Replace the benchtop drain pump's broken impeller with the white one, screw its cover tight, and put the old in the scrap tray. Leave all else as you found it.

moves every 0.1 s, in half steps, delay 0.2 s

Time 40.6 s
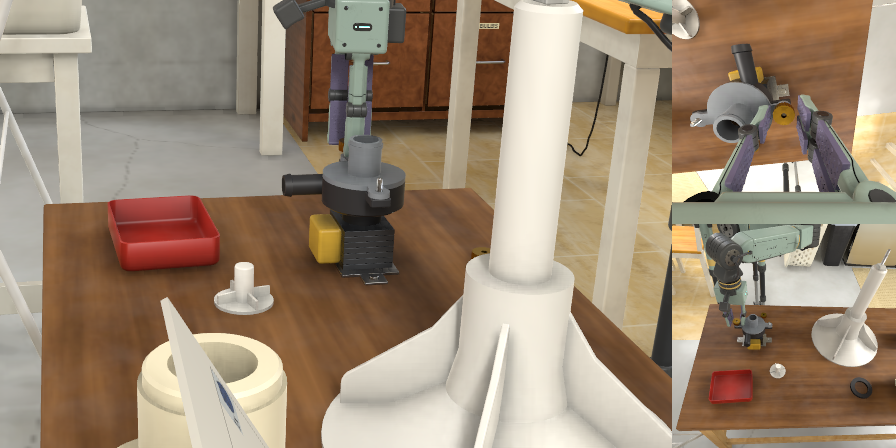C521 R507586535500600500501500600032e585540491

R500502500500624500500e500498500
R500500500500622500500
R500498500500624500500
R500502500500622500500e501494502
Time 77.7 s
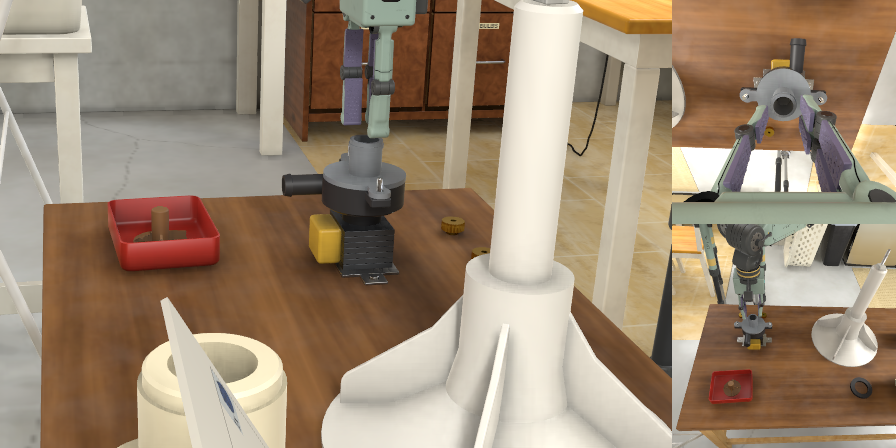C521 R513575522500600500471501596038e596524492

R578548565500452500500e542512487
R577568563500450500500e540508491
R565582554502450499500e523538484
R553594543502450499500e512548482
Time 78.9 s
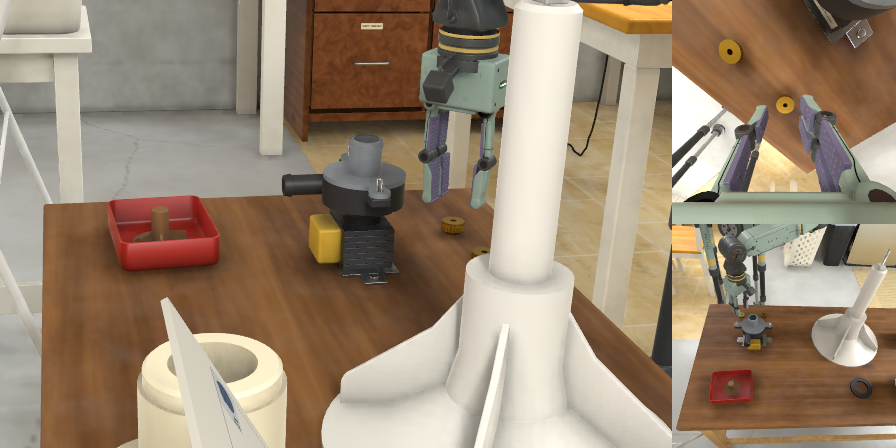C521 R537602543500600500413501549038e608532487

R498516501
R498532501
R498538501
R500532500500500500477
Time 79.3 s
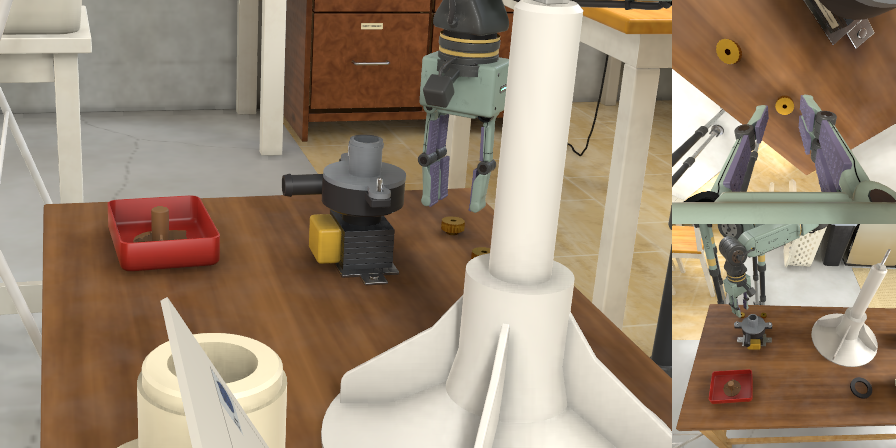C521 R537604543500600500413500549038e608533487

R500522500
R500510500
hold
hold
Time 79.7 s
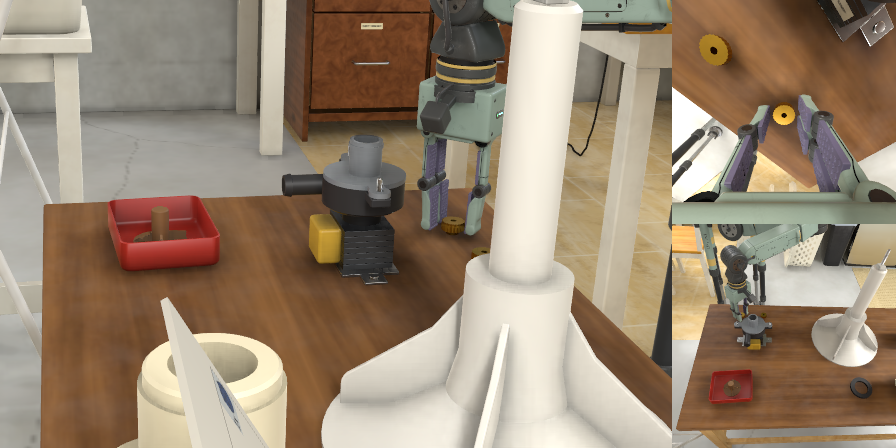C521 R537610543500600500413500549030e607536486

hold
hold
hold
R500482500500498500500
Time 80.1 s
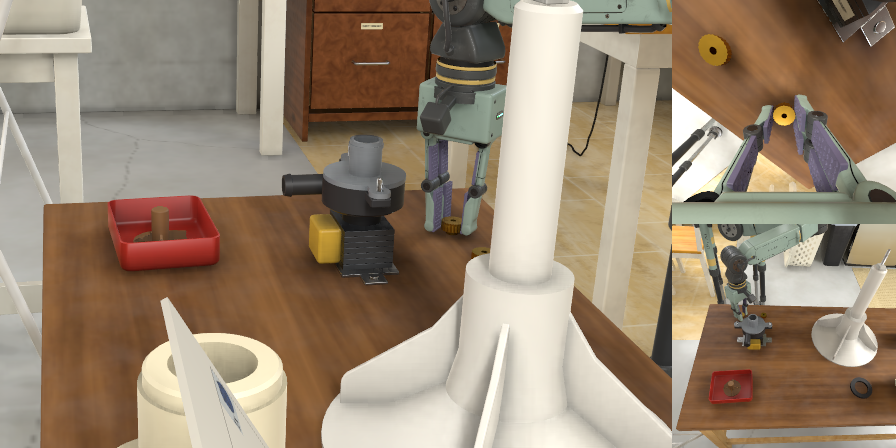C521 R537610543500600500413500549024e607536486

R497462500500492500500
R488434496500478500500
R475416493500462500500
R457408489499454498500e477472512
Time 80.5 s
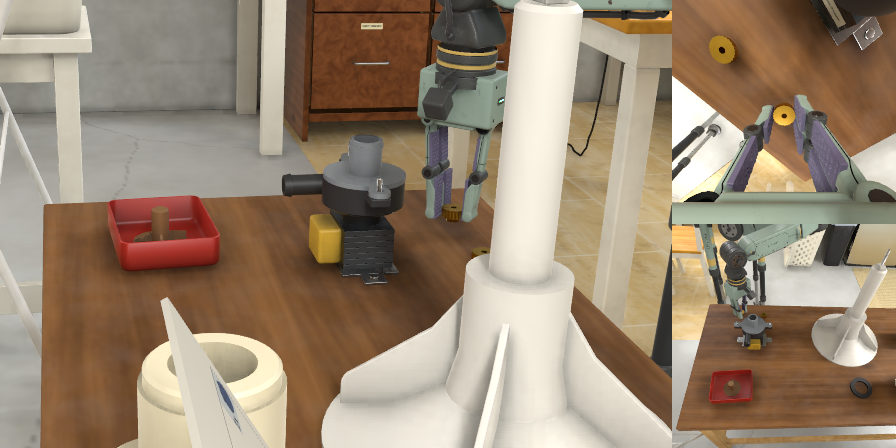C521 R536605543500600500411500545024e607534487

R440410484499450498500e455492510
R419422479500448500500
R409438476500450500500
R412462477498450501500e432496519
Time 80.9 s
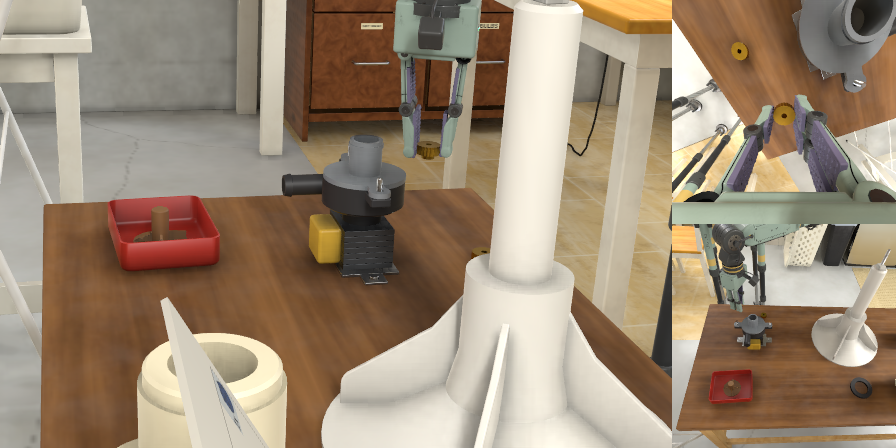C521 R526585540500600500401500513024e603528489

R422484480498452501500e438516512
R449510487498466501500e460516506
R474520494498480501500
R490518497
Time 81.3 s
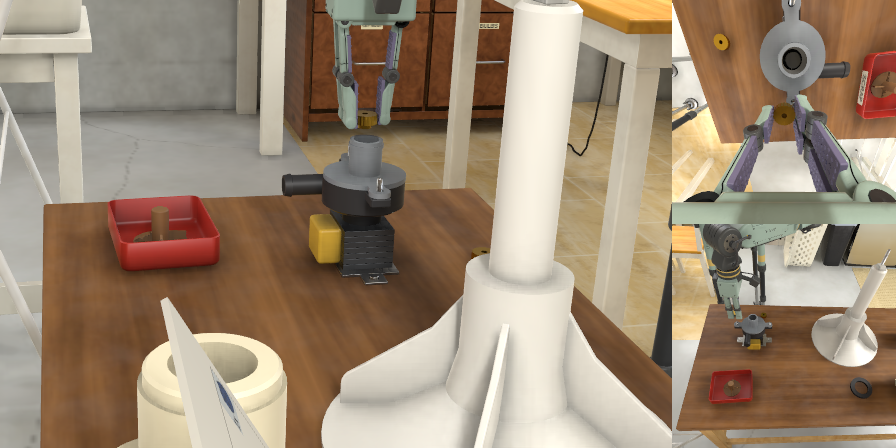C521 R509579535501600500402501478024e590526493

hold
hold
hold
R501504502
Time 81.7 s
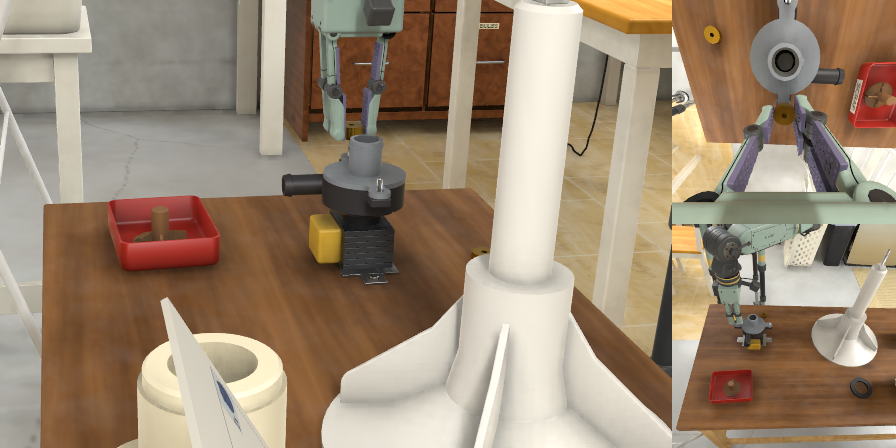C521 R507582535500600499404500473024e587528494

R501508502
R500514500
R500518500
R500518500
R500514500501508502500
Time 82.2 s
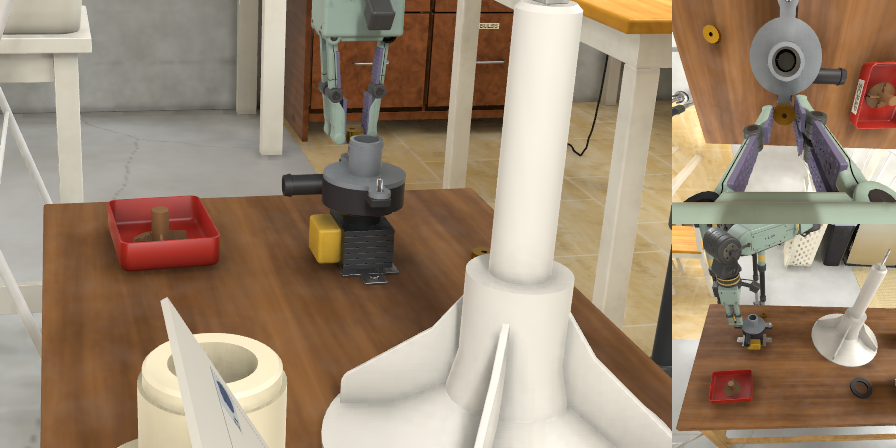C521 R507583535500600499404500473024e587528493

R500506500501550502500
R501504502500594500500
R501504502500620500500
R501504502500626500500
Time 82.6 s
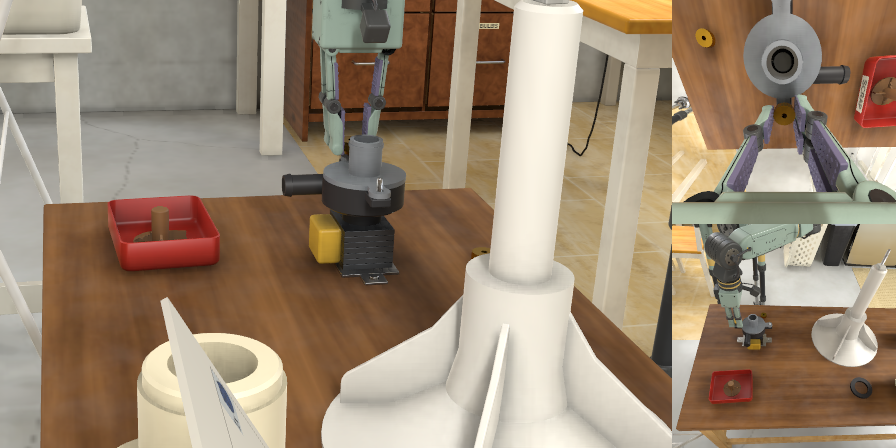C521 R507586535500600500401500487024e587530493

R500504500502624499500e491538494
R500504500502624499500
R501504502500624500500
R501504502500626500500e500500500
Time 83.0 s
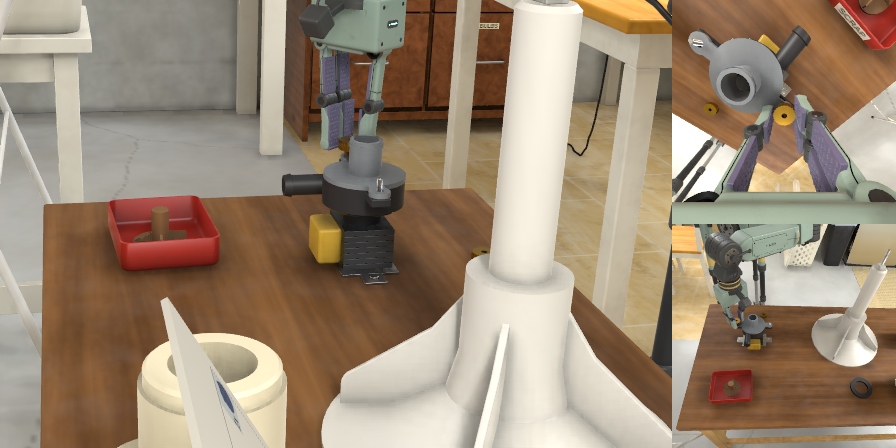C521 R507586535500600500426500567024e586537491

R501504502500624500500
R500504500499624498500
R500504500500626497500e498496501
R500504500499626498500
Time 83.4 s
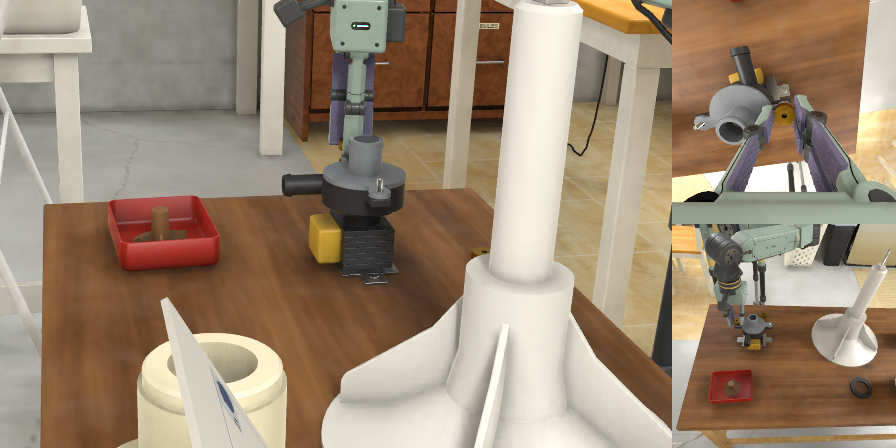C521 R507586535499600500505500600024e585539491

R500504500500626500500
R500502500502624499500e503494500
R500502500500624500500
R500502500500626500500
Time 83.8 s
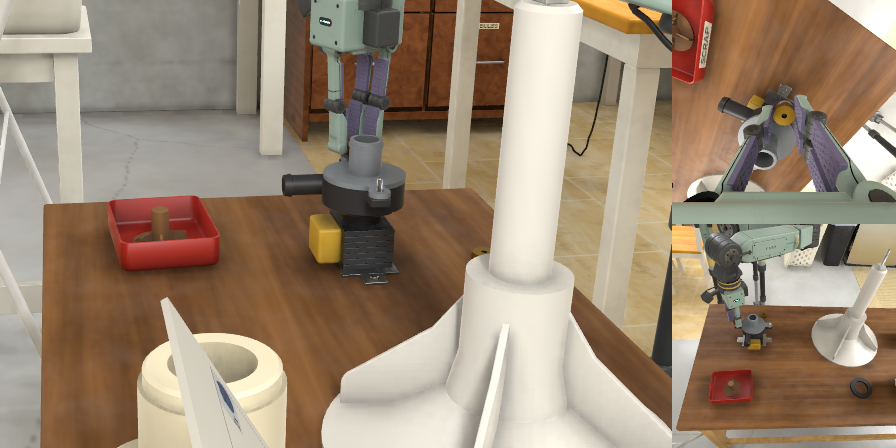C521 R507586535500600500582501557024e585541491

R500502500500622497500e498498501
R500502500499624498500e501488502
R500502500500624500500
R500500500500624500500e498498501
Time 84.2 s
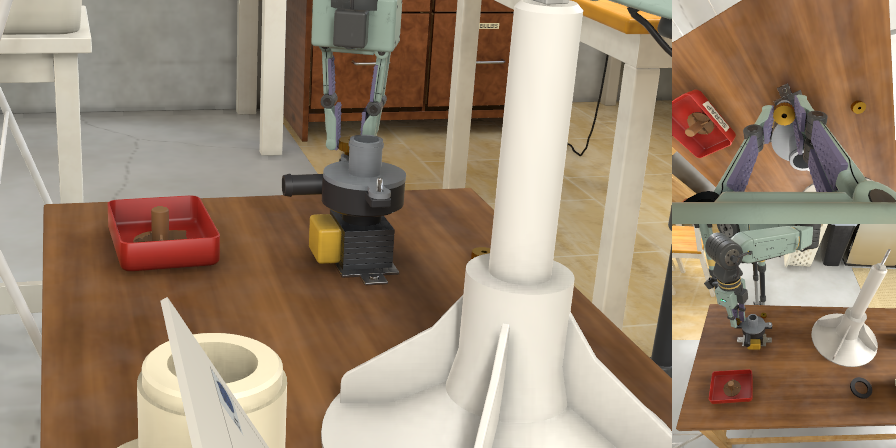C521 R507586535500600500596500472024e585540491

R500500500499626498500e500490503
R500500500500614500500
R500500500499574498500
R500500500499530498500
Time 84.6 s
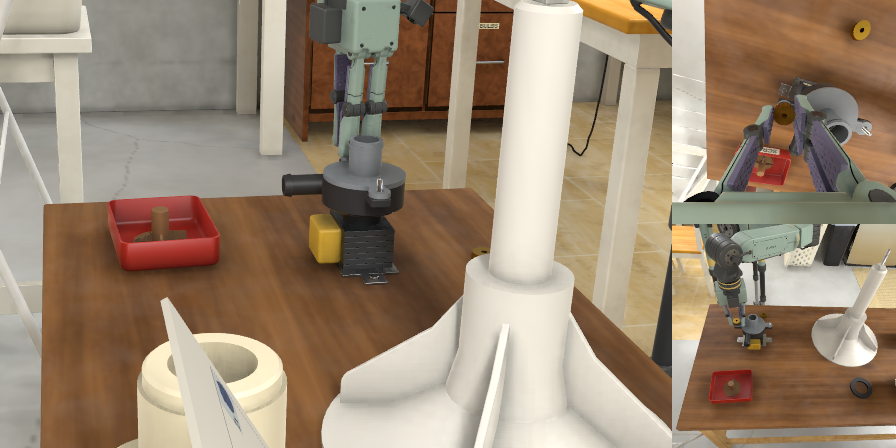C521 R507586535500600500538500407024e585539491

hold
hold
R500500500500500500510
R500500500500500500508
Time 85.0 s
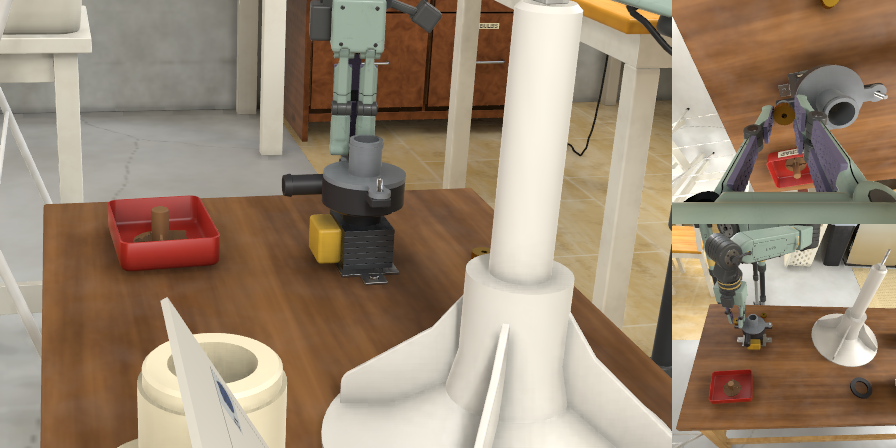C521 R507586535500600500505500400024e585540491

hold
hold
R500500500500492500500
R500500500500450500500
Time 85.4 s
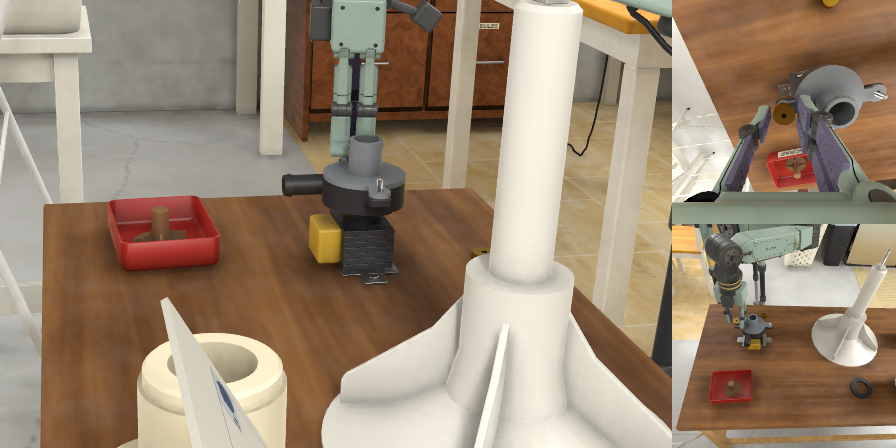C521 R507586535500600500505500400032e585540491

R500500500500404500500
R500500500500380500500
R500500500498378501500
R500500500500376500500
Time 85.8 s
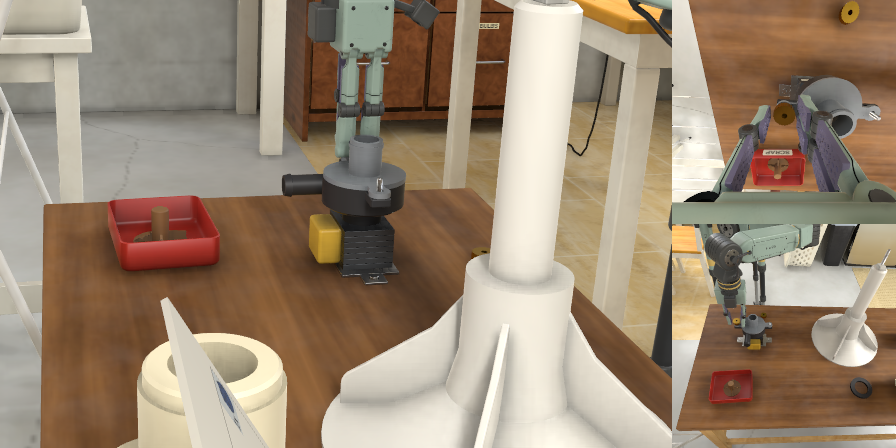C521 R507586535500600500539500408032e585538491

R500500500500376500500
R500500500500378500500
R502500499500378500500
R500500500500376500500e505484504
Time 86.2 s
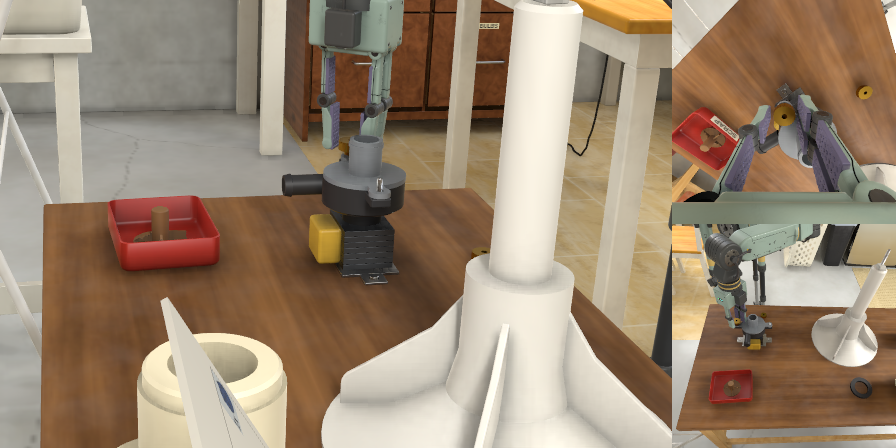C521 R507586535500600500596500473032e587532493

R500500500500378500500e504490502
R498500501500376500500e500504497
R500498500498378501500e502502499
R500500500498378501500e502502499
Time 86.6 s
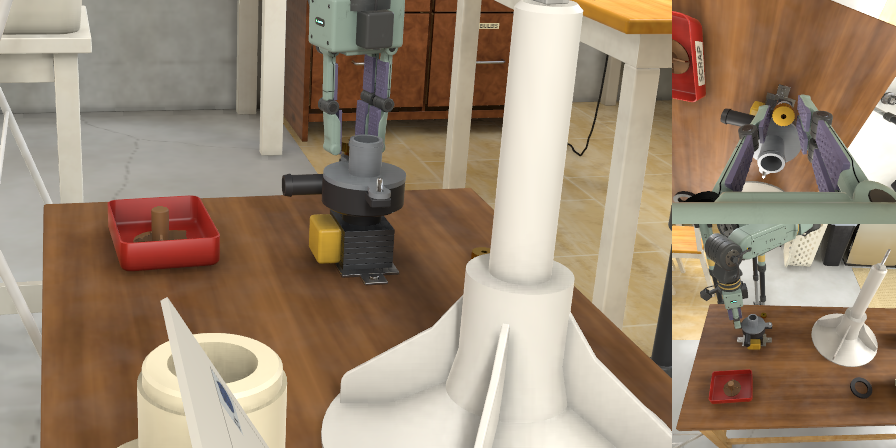C521 R507586535500600500581500559032e588527494

R500500500500376500500e500502500
R500500500500376500500e501494502
R500500500500376500500e499504498
R500500500500378500500
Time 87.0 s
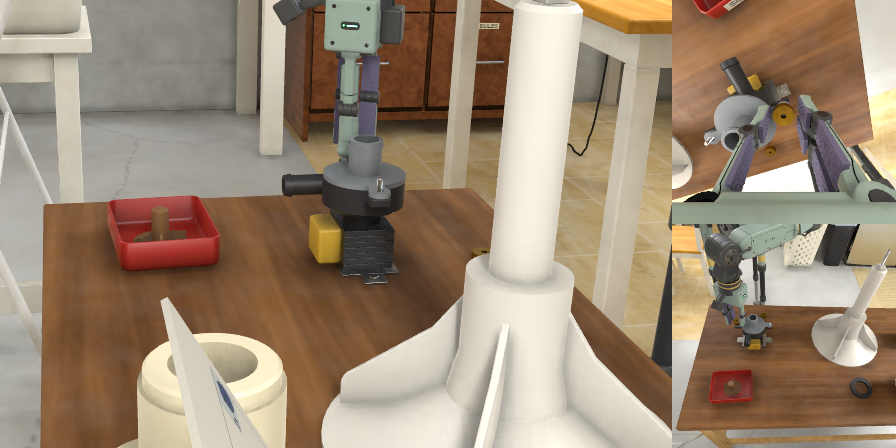C521 R507586535500600500506500600032e588528494

R500502500500378500500e499506498
R500500500500376500500e500502500
R500500500500376500500e499506498
R500498500500378500500e500500500
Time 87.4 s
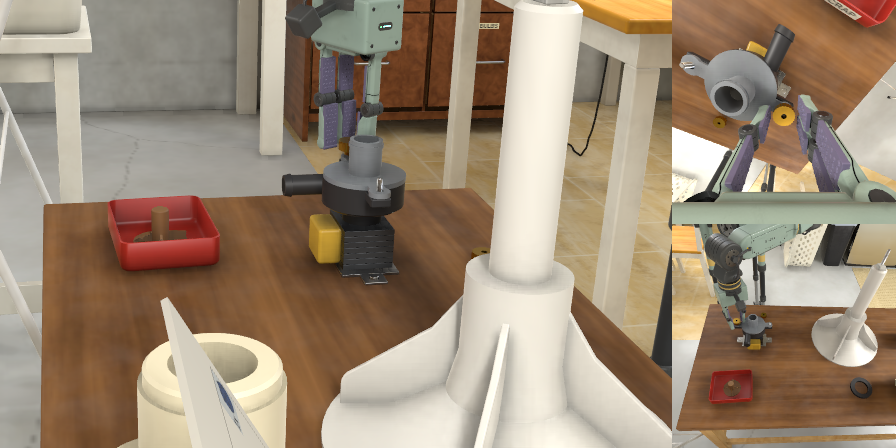C521 R507586535500600500425500567032e588527494

R500500500500384500483
R500500500500426500500
R500500500500470500500
R500500500
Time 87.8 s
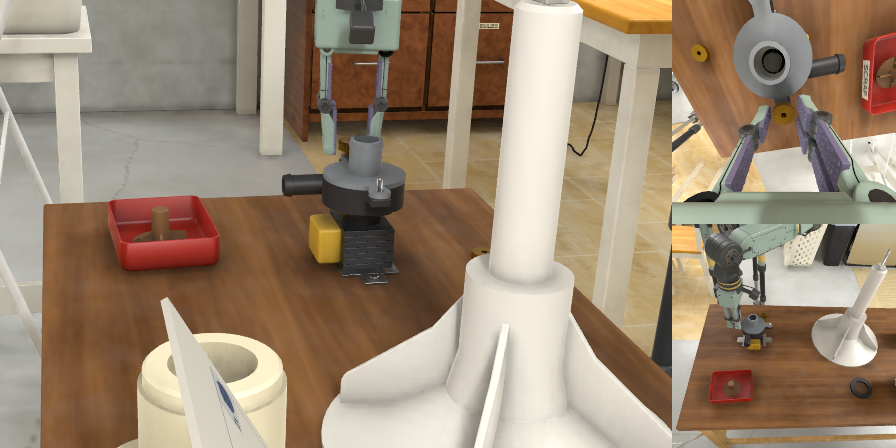C521 R507586535500600500401500486032e588527494

hold
hold
hold
hold
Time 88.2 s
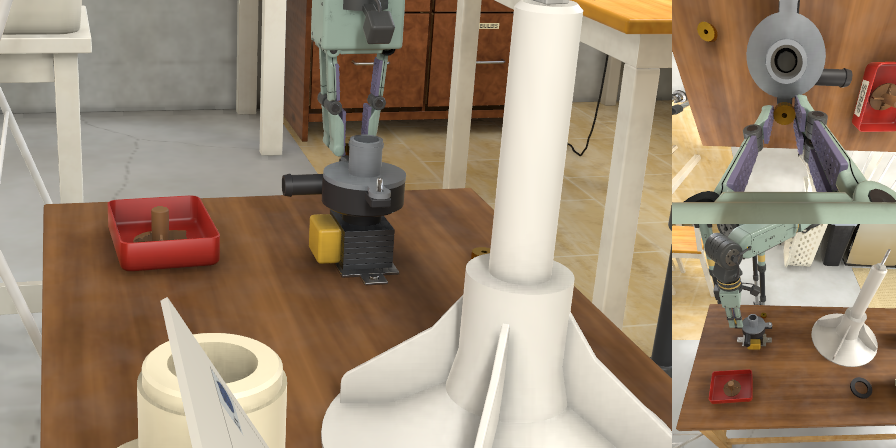C521 R507586535500600500404500473024e588525494

R500500500500508500500
R500500500500550500500
R500500500500596500500e493532490
R500500500500618500500
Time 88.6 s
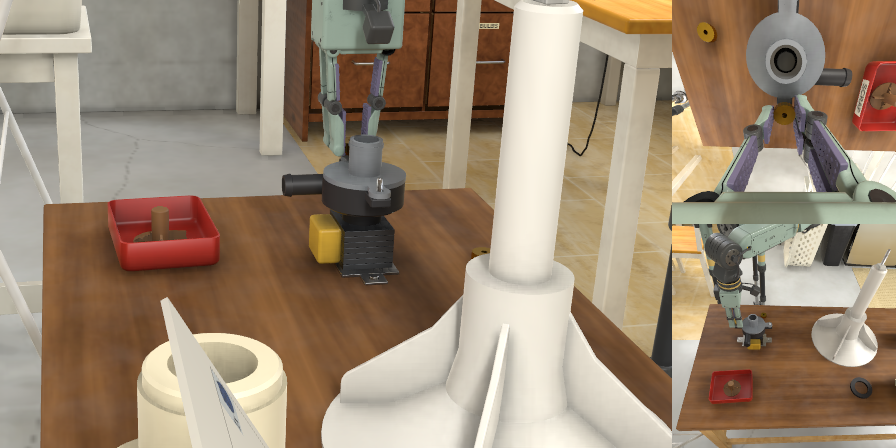C521 R507586535500600500403500475024e588525494

R500500500500620500500
R500500500500624500500
R498500501500624500500
R498502501500624500500e491534494
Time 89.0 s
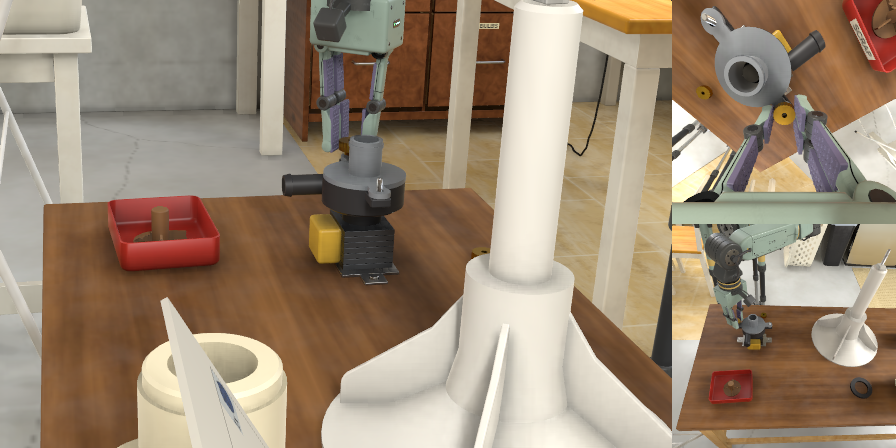C521 R508586535500600500413500549024e587532492

R498502501500622500500
R498502501500624500500e492520499
R498502501500622500500e500498500
R498502501500624500500
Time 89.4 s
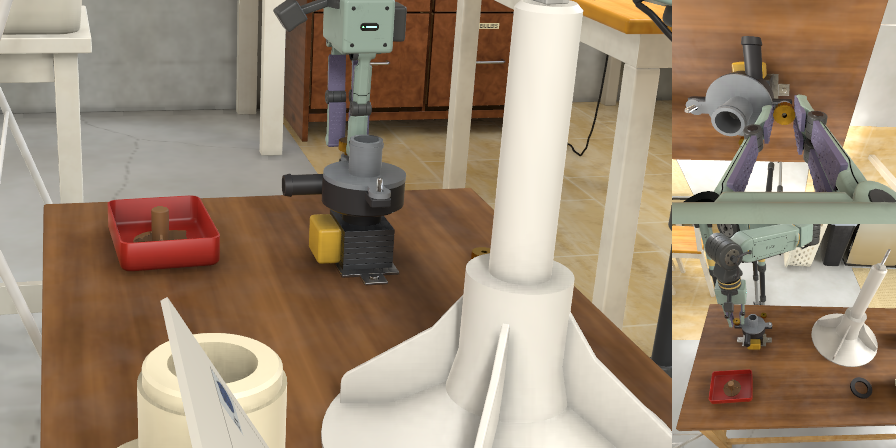C521 R508586535500600500485500599024e585539491

R500502503500626500500
R500502503500622500500e501494502
R500502503500622500500
R500502503500622500500
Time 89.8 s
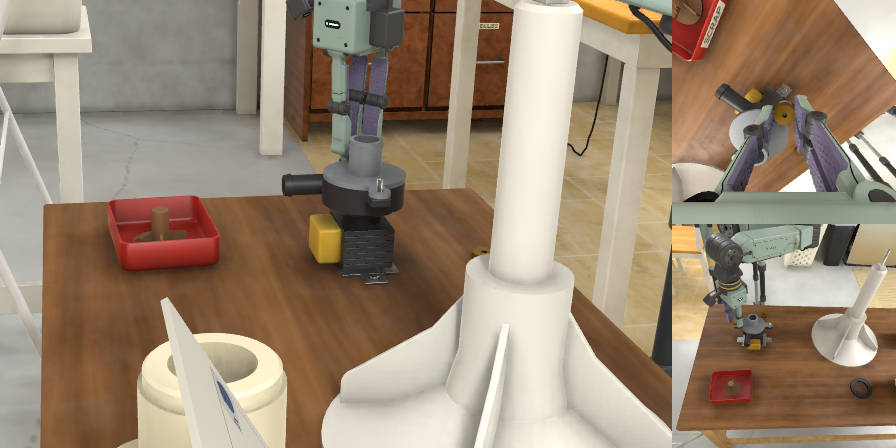C521 R507586535500600500568500573024e585541491

R500502503500626500500e498498501
R500502503500624500500e501488502
R501502502500624500500
R501502502502626499500e500500500
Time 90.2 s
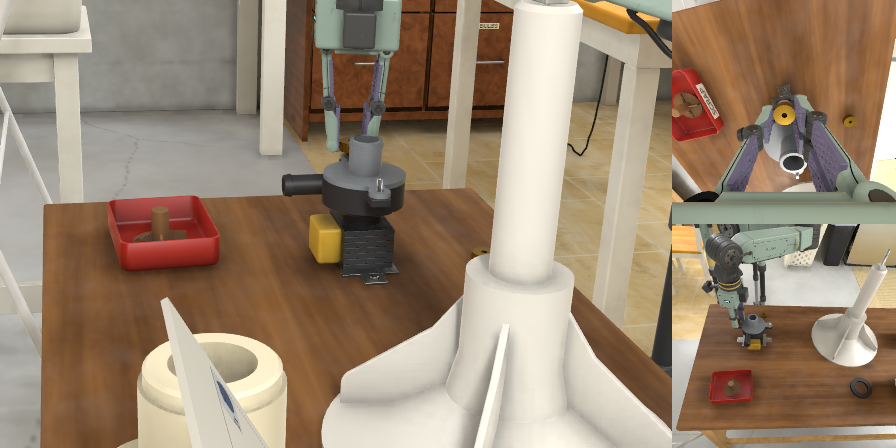C521 R507586535500600500600500494024e585540491

R501502502500626497500e501492502
R501502502499624498500
R501502502500616500500
R501502502500574500500
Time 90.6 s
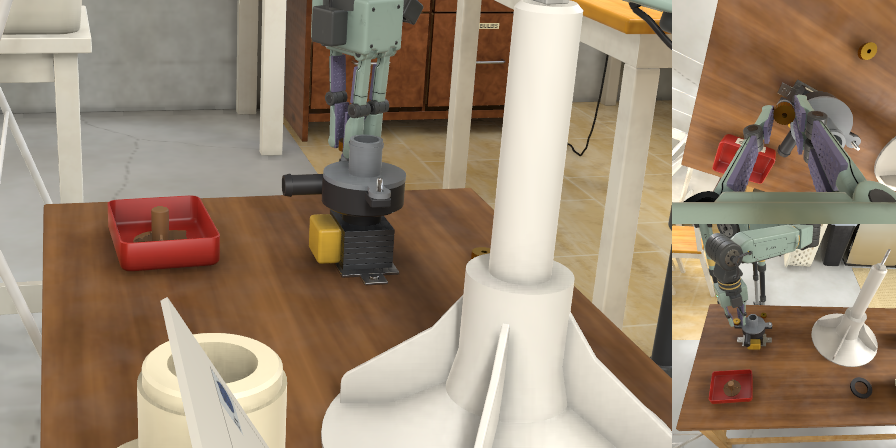C521 R507586535500600500558500418024e585539491

hold
hold
hold
R503502500499500498510
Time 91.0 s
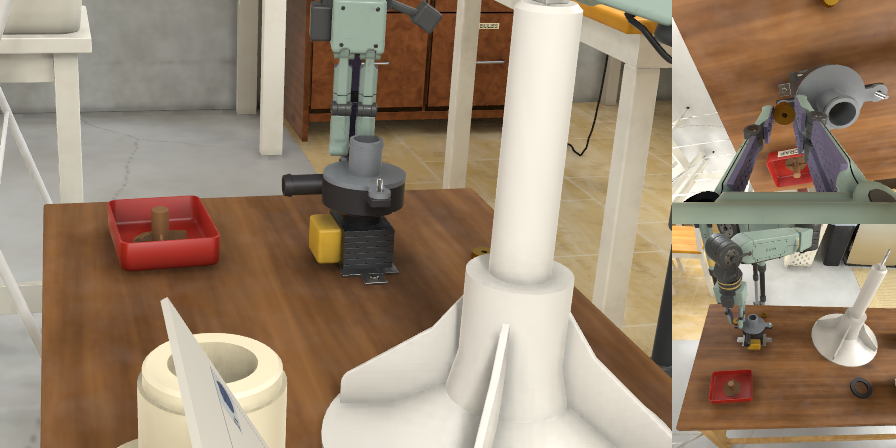C521 R507586535500600500505500400024e584542491

R503502500499500498508
R500500500500500500500
hold
R500500500500472500500
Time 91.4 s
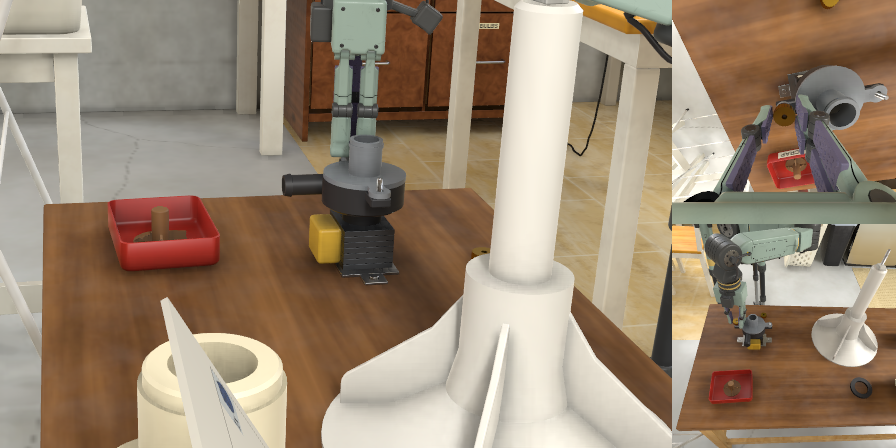C521 R508586535500600500505500400031e584542491

R500500500500424500500
R500500500500390500500
R500500500500378500500
R500500500500378500500
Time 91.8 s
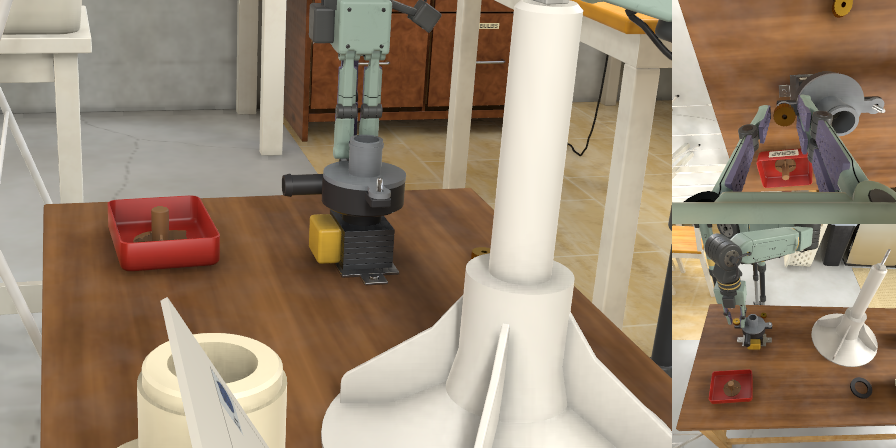C521 R507586535500600500529500404032e585541491

R499500498500376500500
R500500500500376500500
R500500500500376500500
R500500500500376500500
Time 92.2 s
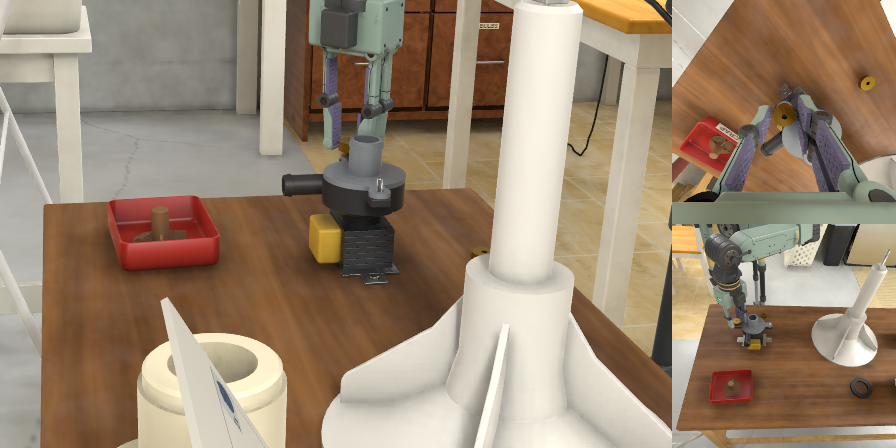C521 R507586535500600500592500462032e586535492

R500500500498376501500
R502498499498376501500e504488502
R500498500500376500500
R500500500501378502500e500508497
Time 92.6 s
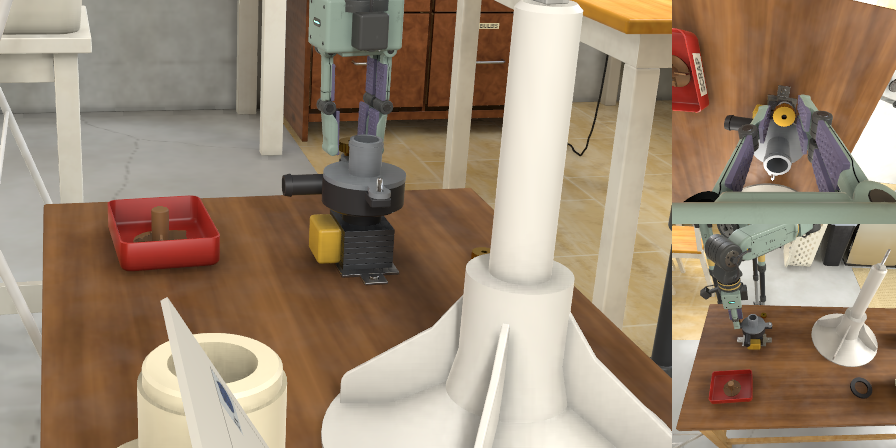C521 R507586535500600500587500549032e587528494

R500500500498378501500e502502499
R500502500500376500500e502504499
R500500500500376500500e500500500
R500500500500378500500e500500500
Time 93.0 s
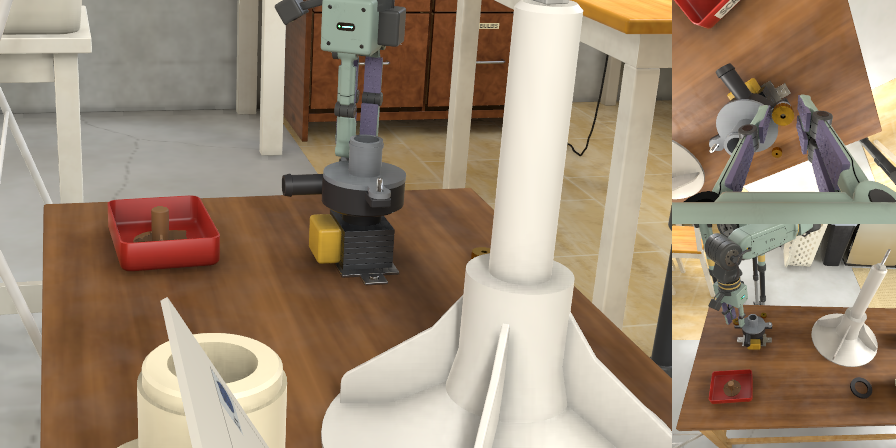C521 R507586535500600500517500599032e588528494

R500500500500378500500e499504498
R500500500500376500500
R500500500500374500500e499504498
R500498500500376500500e500502500
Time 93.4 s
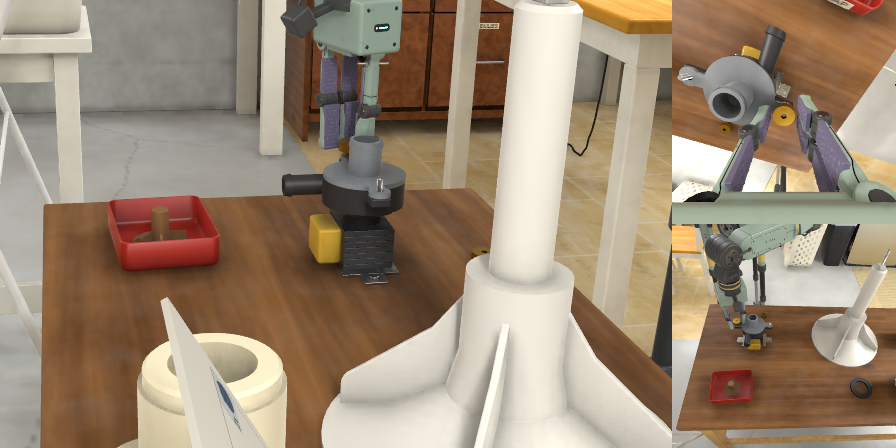C521 R507586535500600500434500575032e588528494

R500502500500378500500e499508498
R500500500500404500483e499506498
R500500500500450500500
R500500500
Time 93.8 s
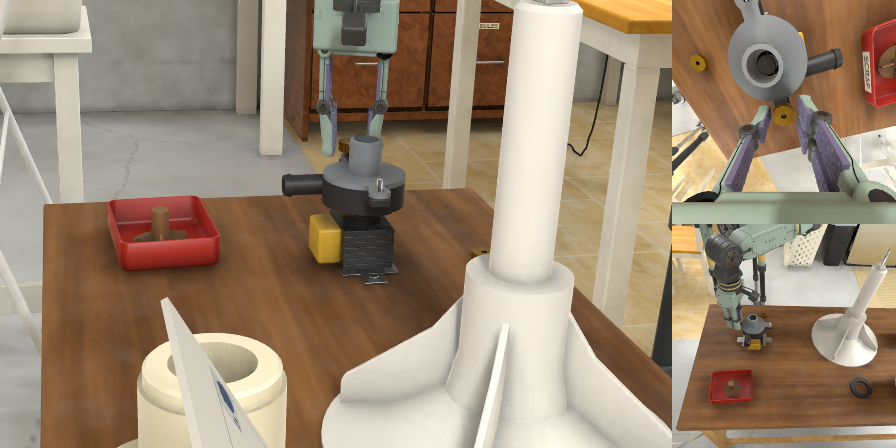C521 R507586535500600500400500494032e588528494

hold
hold
hold
hold
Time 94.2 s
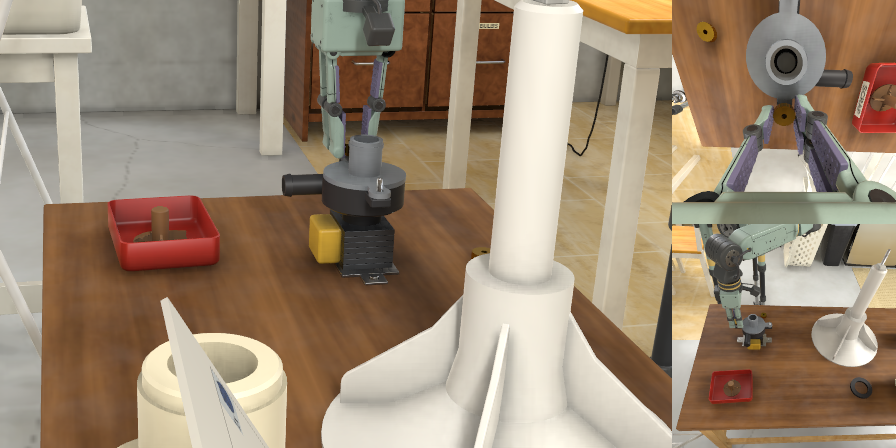C521 R507586535500600500404500473024e588528493

hold
R500500500500526500500
R500500500500574500500
R500500500500610500500e491536491
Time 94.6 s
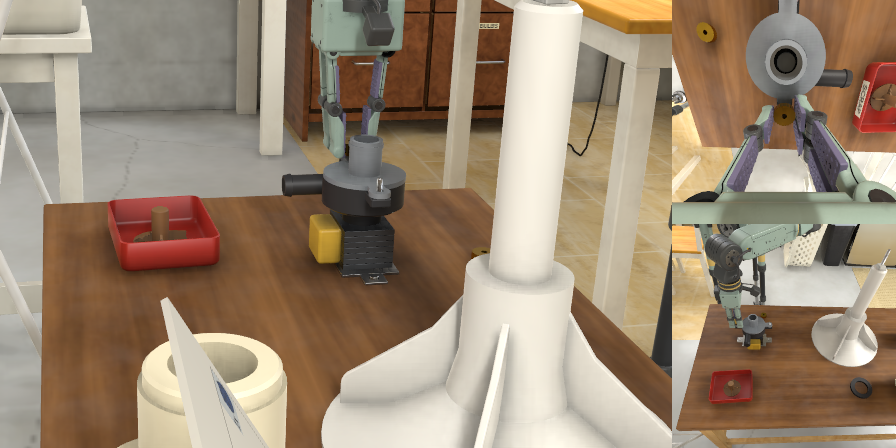C521 R507586535500600500404500473024e588528493

R500500500500622500500
R500500500500626500500
R498500501500624500500
R498500501500624500500
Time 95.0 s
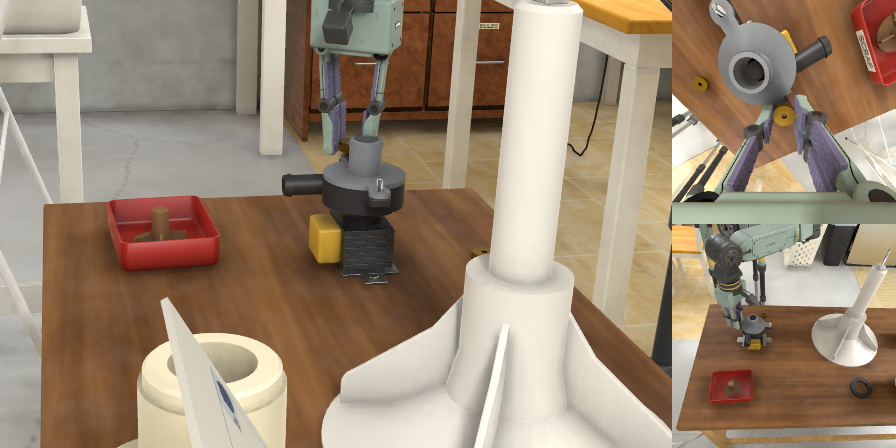C521 R507586535500600500408500539024e586534492

R498500501500626500500
R500500500500624500500e496506501
R500500500500622500500
R500500503500622500500e497508500
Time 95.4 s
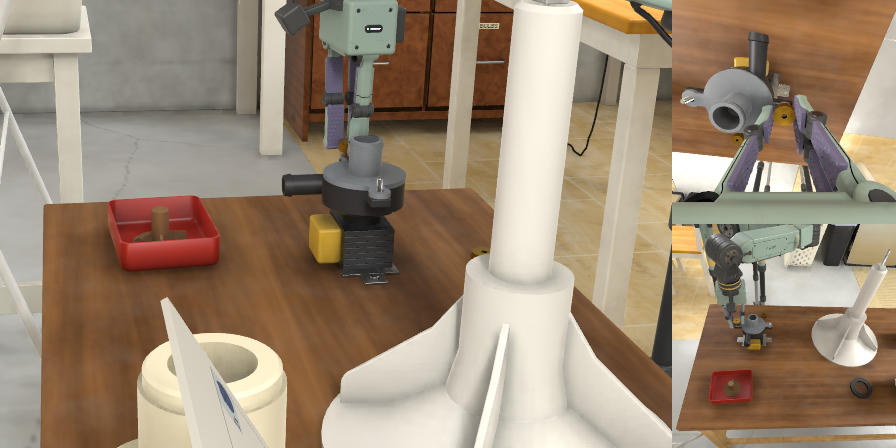C521 R507586535500600500474500597024e585540491

R500500503500624500500e500490503
R500500503500624500500
R501500502500626500500
R501500502499622498500e500498500
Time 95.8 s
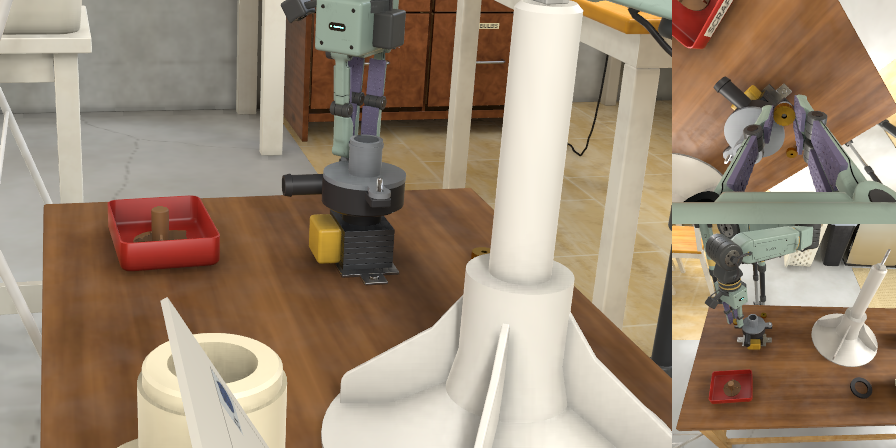C521 R507586535500600500558500582024e585540491

R501500502499624498500e501488502
R501500502500624500500
R501500502502626499500e500500500
R501500502502622499500e500490503
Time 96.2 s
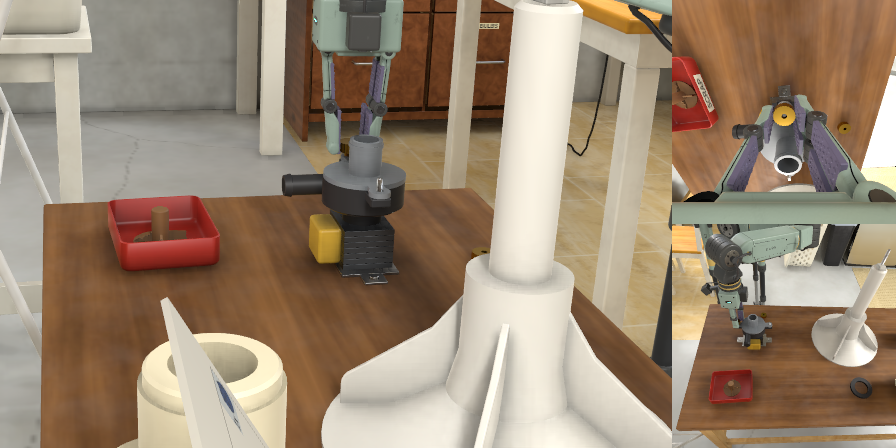C521 R507586535500600500600500505024e585540491

R501500502500624500500
R501500502499626498500e497506500
R501500502499624498500e501488502
R501500502500596500500
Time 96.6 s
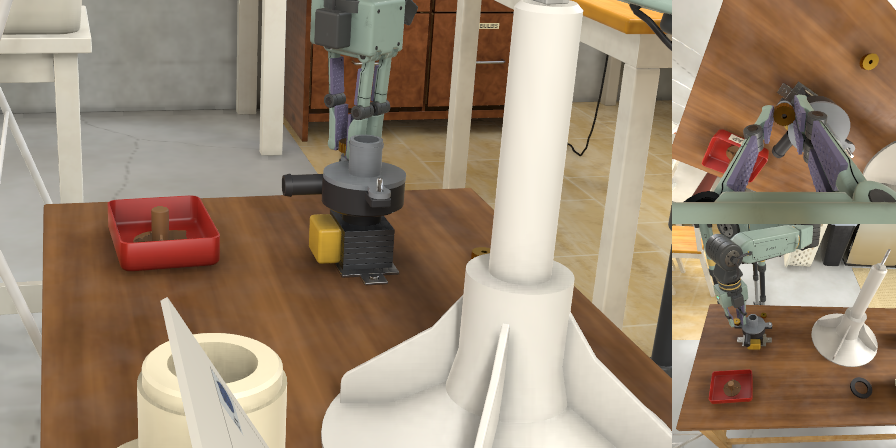C521 R507586535499600500566500425024e585540491

R500500500500548500500
hold
hold
hold
